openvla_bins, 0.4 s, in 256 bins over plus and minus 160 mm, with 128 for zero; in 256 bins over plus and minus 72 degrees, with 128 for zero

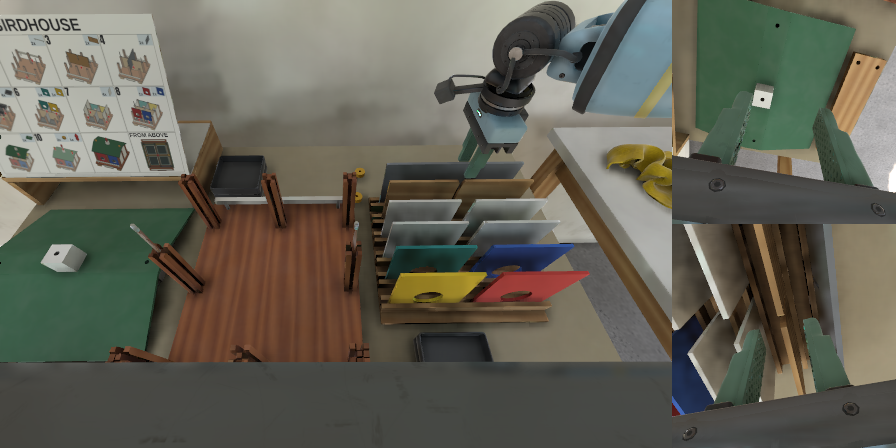R 247 -113 527, 1 56 83, -2 -83 56, 32. L -410 -82 311, -1 57 82, 2 82 -57, 50. Base. Head 0 56. Camera 1314, 0 -57 -82

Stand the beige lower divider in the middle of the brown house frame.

130 152 161 128 128 129 75 128 128 128 128 128 128 116 128 128 128 128 128
